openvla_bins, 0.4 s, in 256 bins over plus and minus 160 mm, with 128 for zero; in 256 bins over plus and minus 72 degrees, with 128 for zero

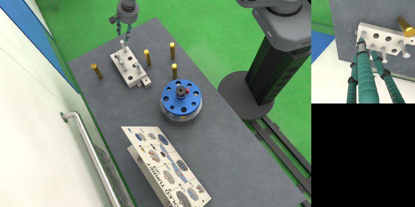R -165 -371 1219, -20 36 91, 97 19 14, 45. Base. Camera 1122, -11 -42 -90

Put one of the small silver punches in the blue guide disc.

120 134 147 127 120 120 90 128 128 128
